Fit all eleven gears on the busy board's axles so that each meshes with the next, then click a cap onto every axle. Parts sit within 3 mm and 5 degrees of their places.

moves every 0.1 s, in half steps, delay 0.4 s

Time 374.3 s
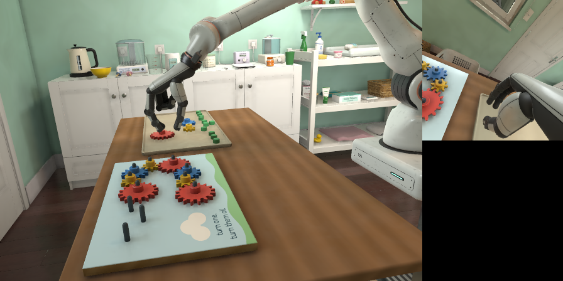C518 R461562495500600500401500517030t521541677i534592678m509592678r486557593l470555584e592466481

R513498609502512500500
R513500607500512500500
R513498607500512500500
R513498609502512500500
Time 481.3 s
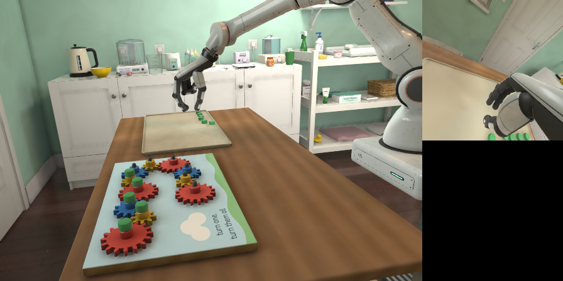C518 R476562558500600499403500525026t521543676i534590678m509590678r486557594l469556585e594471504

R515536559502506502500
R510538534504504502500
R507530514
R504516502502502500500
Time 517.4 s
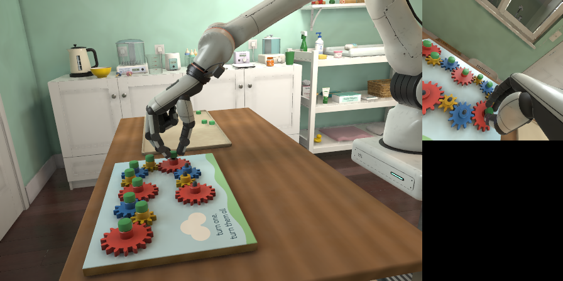C518 R467568446500600500400500490014t522548676i534582678m509583678r485561579l469560572e595464467

hold
R504510502
hold
Rt501514496i498494498m500495498r500500501l501499501
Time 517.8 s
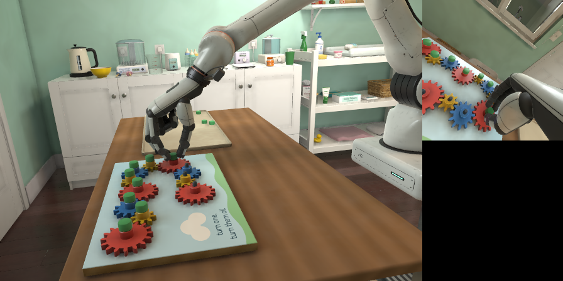C518 R467569446500600500400500490013t522547676i534581678m509582677r485561579l469560572e594465467

Rt502525492i497488496m499490496r500499502l501499502
Rt503536486i497483494m499485493
R502514502m499484493r500500499
R502518502t504536485i497482493r500501498l500500499
R502518502i496483493
Rl500501499
R502512502
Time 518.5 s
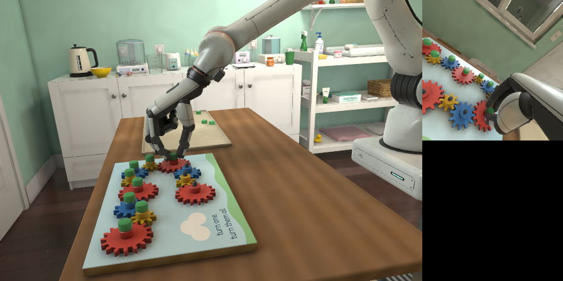C518 R467569446500600500400500490011t521549676i534581678m508581677r486560581l469559574e594465467

R502504502
R502498502
R502492502
R502490502
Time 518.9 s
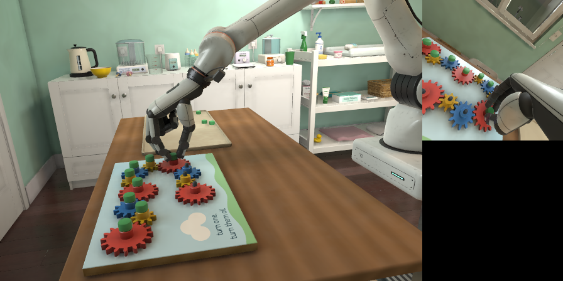C518 R467569446499600500400499490011t521549676i534580677m508581677r486561580l468559572e594465467

hold
hold
Rt502518494i498491497m500491496
Rt500499500i500499500m500499500
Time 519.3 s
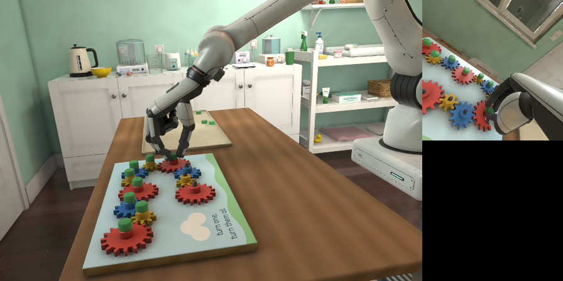C518 R467569446500600500400500490011t522549676i534581678m509582677r486561580l468560572e595465467

Ri500501500m500501500
Rt500499500i500501500m500501500
Rt500499499i499502499m500502499
R502498500t500498499i500502499m500502499
Rt500495500i499507500m500506500r500497504l501497503
Rt500497501r500495505l500498504
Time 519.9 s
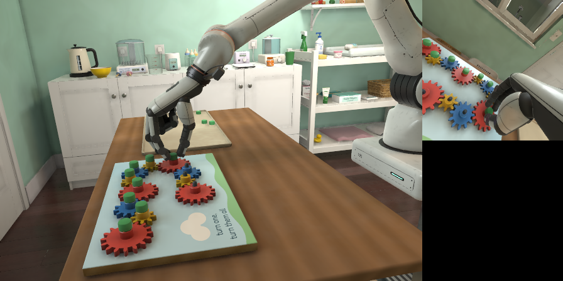C518 R467568447500600500400500490015t522547676i535583678m509584678r486561580l468560572e595464468

Rt500498501r500498508l501497508
Ri500501500r500499505l501500505
R502490500r500500504l501500503
R502474500r500500503l501500502
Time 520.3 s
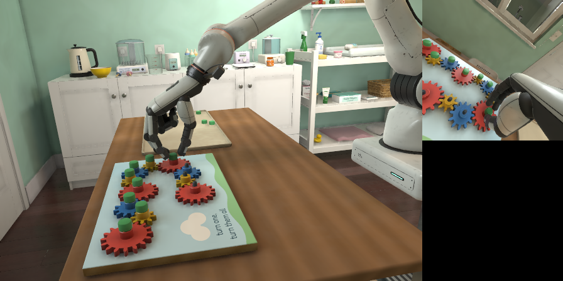C518 R467568446500600500400500490025t522543676i534589678m509589678r486558583l469557575e595464467

R501466520r500500503l500500502
R505472554500504500500r500500503l500500502
R508484582500508500500r500500503l500500502
R509492598500510500500r500500503
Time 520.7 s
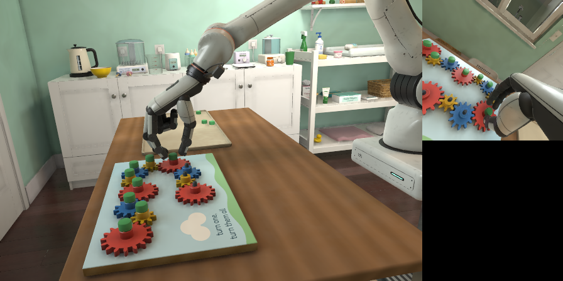C518 R467565446500600500400500490026t521543676i534590678m509590678r486557589l469557580e596464468

R509496604500510500500l501499502
R509498608500510500500
R509498606500512500500
R509500606500512498500
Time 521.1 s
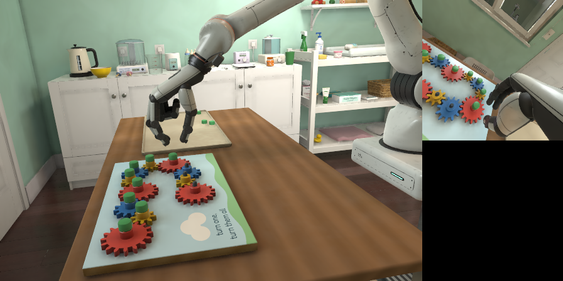C518 R468561462500600500400500495026t521543676i534590678m509590678r486557593l469556583e599462472

R509500606502512498500
R507498606502514500500
R509498606502514500500
R509498606502514500500
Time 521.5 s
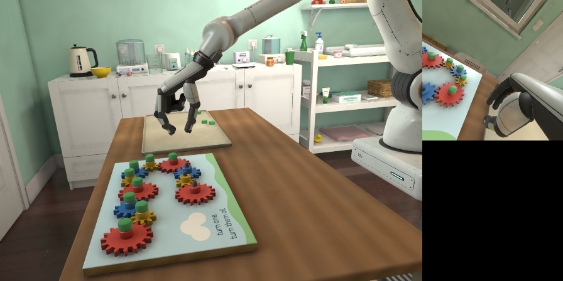C518 R470561485500600499400500503026t521543676i534590678m509590678r486557594l470556584e600461479

R509498604502514500500
R509498604502512500500
R509498604502512500500
R509498604502514500500
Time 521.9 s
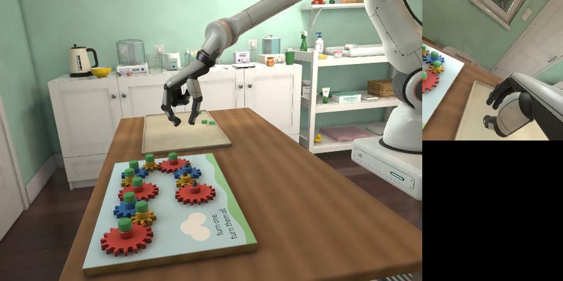C518 R472561508500600499401500514026t521543676i534590678m509590678r486557594l470556584e600462485

R509498604502514502500
R509500604502514502500
R509498606502514500500
R509498604502514500500
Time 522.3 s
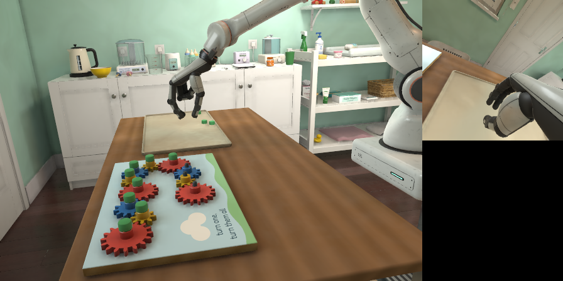C518 R474561531500600499403501523026t521543676i534590678m509590678r486557594l470556584e598464492

R509498604502514500500
R509498604502512500500
R509496606502512502500
R509496604502514502500
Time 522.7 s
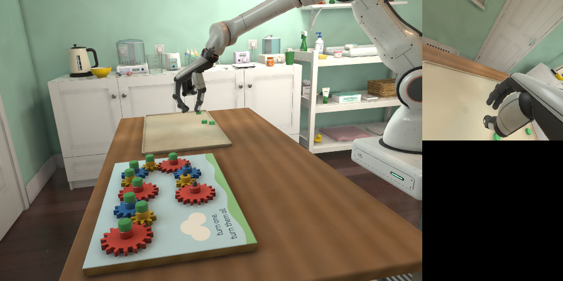C518 R475562554500600499406501533026t521543676i534590678m509590678r486557594l470556584e595469500

R509498602502514502500
R509500604502512500500
R509504602502510500500
R509512596502510502500
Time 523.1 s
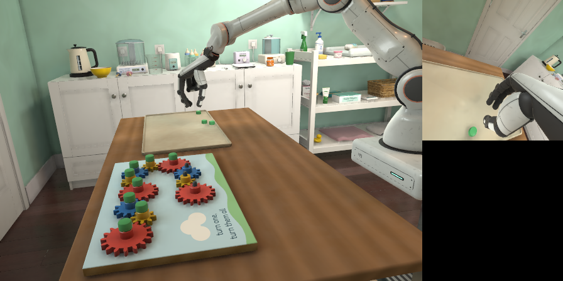C518 R477561578500600499409501542026t521543676i534590678m509590678r486557594l470556584e592476510

R508526580502510502500
R505536556502508502500
R502538532
R503528512504502502500
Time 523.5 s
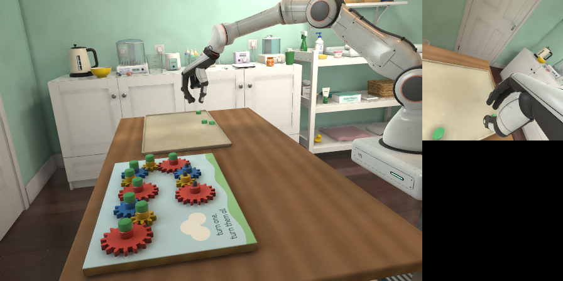C518 R479563600501600499413501550026t521543676i534590678m509590678r486557594l470556584e588487521

R502516500
hold
hold
hold
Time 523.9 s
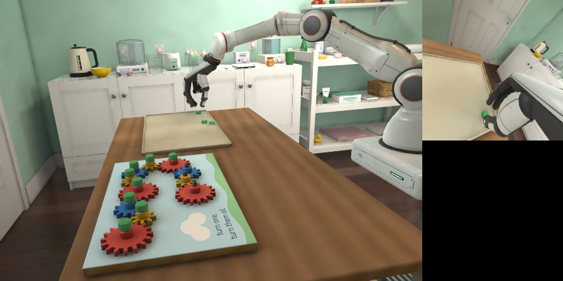C518 R480571609500600499415501553026t521543676i534590678m509590678r486557594l470556584e586495526

hold
hold
R502496496
hold
hold
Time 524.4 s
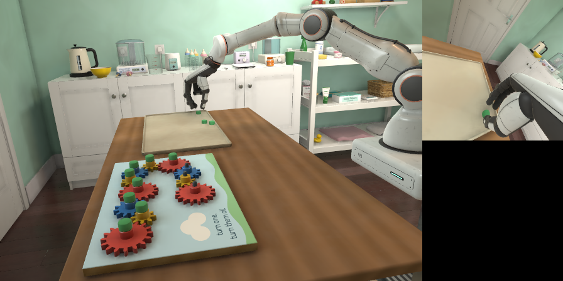C518 R479572609500600500415500553026t521543676i534590678m509590678r486557594l470556584e586494526

hold
R504514502
R504528504
R504528502
R502514500
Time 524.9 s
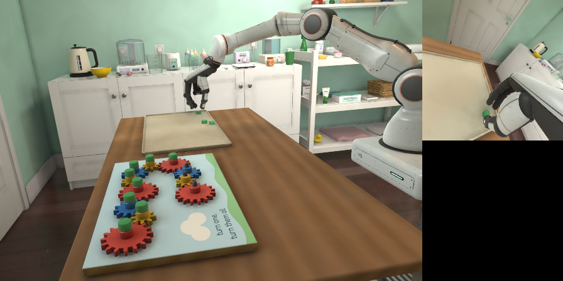C518 R479572608500600500415500553026t521543676i534590678m509590678r486557594l470556584e586494525

R502506498
R502504498
hold
hold
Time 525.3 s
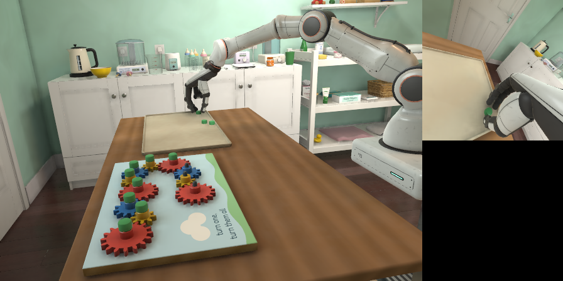C518 R480577609500600500415500553026t521543676i534590678m509590678r486557594l470556584e586495526

Rt500504500i500495500m500495500
hold
Rt500505500i500495500m500495500
Rt500505500i500495500m500495500
Rt500505500i500495500m500495500
Rt500506500i500495500m500495500
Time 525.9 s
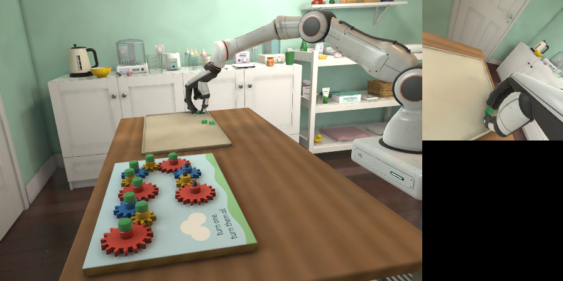C518 R480577609500600500415500553023t521543677i534588678m509587678r486557594l470556584e585495526

Rt500504499i499499500m500499500
Rt500508497i499498498m500498498r500501498l500500499
Rt501512496i499496498m500497497r500500496l501500496
Rt501512496m500496497r500500496l501501496
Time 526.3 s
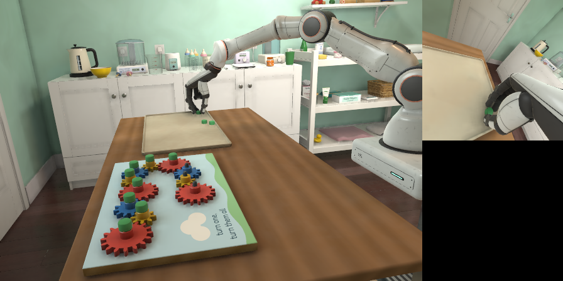C518 R480577609500600500415500553015t521545678i534582679m509582679r486557594l470556584e585495526

R500494498t501511497m500496498r500500496l501501496
R500476498r500500496l501501496
R501452488r500500496
R503430472500498500500i499494498r500501496l500501497
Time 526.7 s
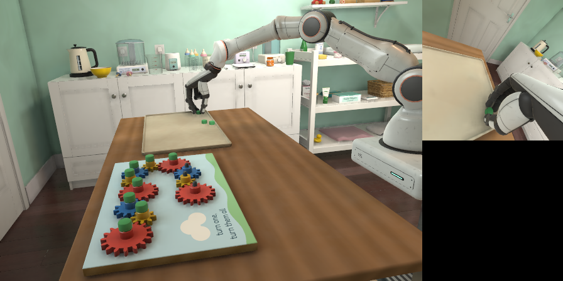C518 R480577609500600500415500553014t522547677i534583678m509582677r486557591l470556581e585495526

R502430448500494500500r500501496l500501497
R500444420500490500500
R501464400500488498500r499501496l500501497
R501478392500488498500
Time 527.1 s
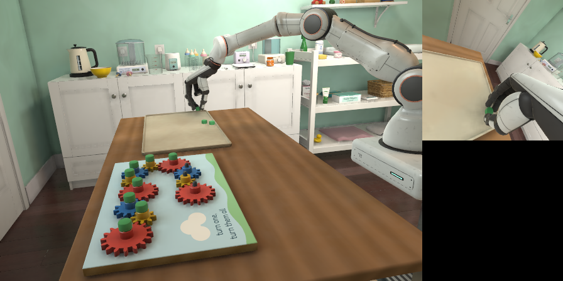C518 R480569606500600500415500553014t522547676i534583678m509582677r486557586l470557577e587491524

R501490392498488498500
R501496390498486500500r500502498l500501499
R503498390498486500500
R503496388498486498500
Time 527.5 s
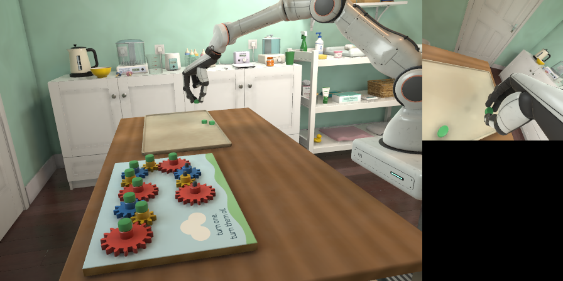C518 R479560587500600501411499546014t522547676i534582678m509582677r486558581l469559573e592477513

R501496390498486498500
R501498390498486498500
R501498390498486500500
R501498390498484500500
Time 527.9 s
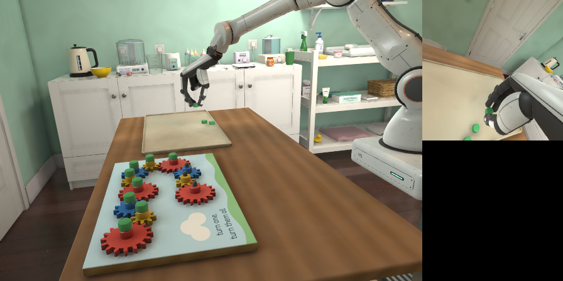C518 R479560563500600501407499536014t522547676i534582678m509582677r486560580l469560572e597468502

R501498392498484498500
R501498392498484498500
R501498390498484500500
R501498390498486500500
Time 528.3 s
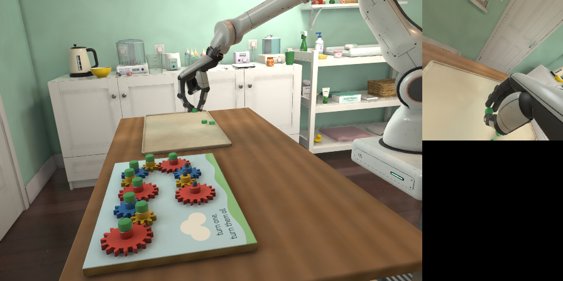C518 R479560539499600501403499526014t522547676i534582678m509582677r486560579l469560572e601463493

R501498392498486500500
R501498392498484500500
R501498392498484500500
R501498392498486498500
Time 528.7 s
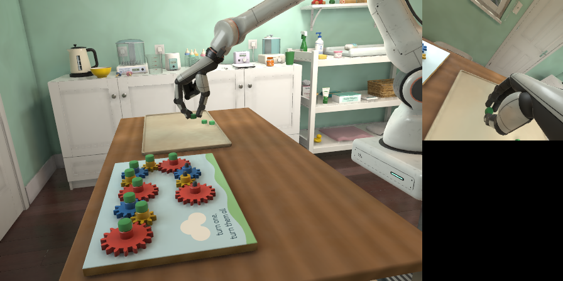C518 R478560515500600501401500515014t522547676i534582678m509582677r486560579l469560572e604460486

R501498392498486498500
R501498394498486500500
R501498392498486500500
R501498392498486500500
